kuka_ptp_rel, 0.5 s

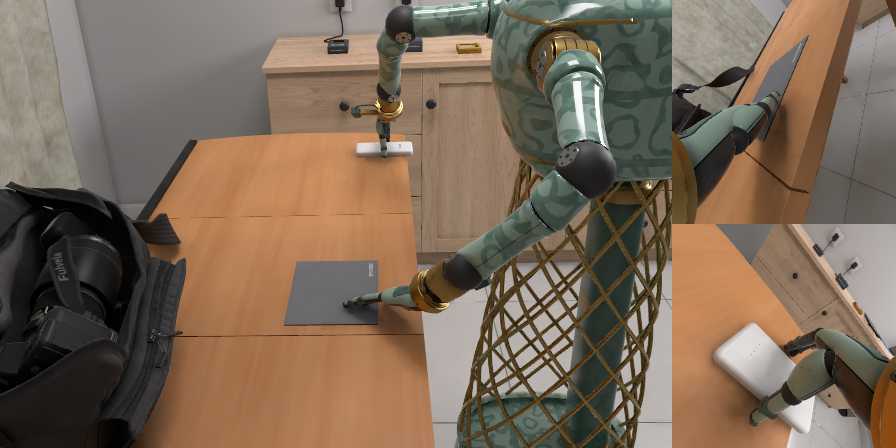R joints 93 0 -36 90 -23 -2 111, 345 -424 15, 0 0 -100, 0 -100 0, 81, tips 13 -10 103, 18 89 104, 3 90 105. L joints 7 76 126 91 -22 -9 -105, 337 313 -23, 16 -2 -99, -80 58 -14, 26, tips 47 -87 63, 22 -121 81, 4 -130 84. Torso joints 678. Camera 346 1244 656, 7 -89 -45, -100 -5 -5

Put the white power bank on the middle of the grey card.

R: PTP_REL {A1 -0.63, A2 0.13, A3 0.09, A4 -0.78, A5 0.19, A6 -0.20, A7 0.07}
R: GRIP(69.1)
R: SET_thumb({thumb_x 0.1, thumb_y 9.5, thumb_z 1.3})
R: SET_index({index_x -0.1, index_y -10.4, index_z 0.9})
R: SET_middle({middle_x 0.1, middle_y -8.6, middle_z 0.0})
L: PTP_REL {A1 -0.14, A2 0.02, A3 0.12, A4 0.03, A5 0.10, A6 0.01, A7 -0.11}
L: GRIP(24.0)
L: SET_index({index_x 0.5, index_y -2.1, index_z -3.2})
L: SET_middle({middle_x 0.2, middle_y 0.1, middle_z 1.2})
